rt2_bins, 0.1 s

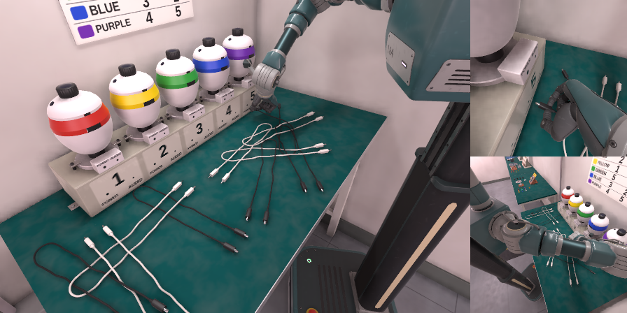R 402 -388 30, 46 -10 -88, -57 -80 -21, 1, tips 19 35 106, 19 56 108, 7 45 62, -10 44 56, -22 42 51. Base. Camera 318 535 538, 15 -77 -62, -99 -16 -3

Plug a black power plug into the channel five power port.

0 130 126 128 130 131 133 255 128 128 128 128 128 128 128 128 128 128 128 128 128 128 128 128 128 128
